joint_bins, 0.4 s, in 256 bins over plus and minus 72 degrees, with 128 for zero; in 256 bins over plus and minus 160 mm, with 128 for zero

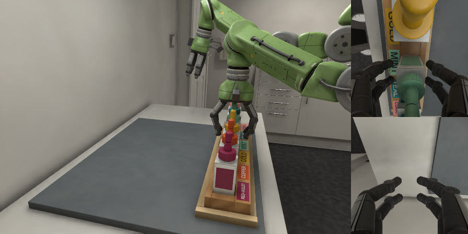R joints 21 10 63 47 130 135 19, 589 -395 209, 23 -9 -97, 3 100 -8, 27, tips 19 -22 147, 18 22 146, -18 22 146, -18 -21 146. L joints -37 -17 71 57 124 143 -20, 407 -47 98, 0 -1 -100, 100 -1 0, 60, tips 18 38 147, 18 -38 146, -18 -38 147, -18 38 147. Torso joints 760. Base. Camera 403 652 355, 23 -92 -31, -97 -25 2

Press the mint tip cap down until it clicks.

128 128 128 128 128 128 128 56 128 128 128 128 128 128 128 128 128 128 128 128 129 129 120 132 134 121 133 122 128 128 128 128 128 128 128 128 128 128 128 128 128 128 128 128
